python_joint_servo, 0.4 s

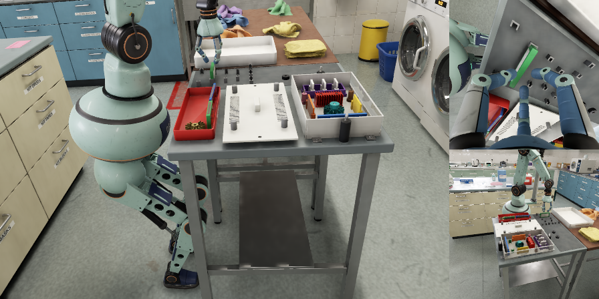R joints -41 0 137 -11 37 52, 214 197 76, 0 0 -100, 100 -5 0, 30, tips 0 -23 147, 20 11 147, -20 11 146. Torso joints 202. Base. Camera 276 -1119 513, -3 84 -54, 100 -1 -7
arm.servo_j([-0.713, -0.008, 2.385, -0.197, 0.637, 0.916])
arm.gripper.move(0.030)
arm.move_thumb(0.000, -0.023, 0.147)
arm.move_index(0.020, 0.011, 0.147)
arm.move_middle(-0.020, 0.011, 0.146)
torso.move(0.202)
base.move(0.000, 0.000, 0.000)

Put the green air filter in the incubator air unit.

arm.servo_j([-0.702, 0.070, 2.402, -0.215, 0.551, 0.944])
arm.gripper.move(0.020)
arm.move_thumb(0.000, -0.018, 0.147)
arm.move_index(0.015, 0.008, 0.147)
arm.move_middle(-0.017, 0.009, 0.147)
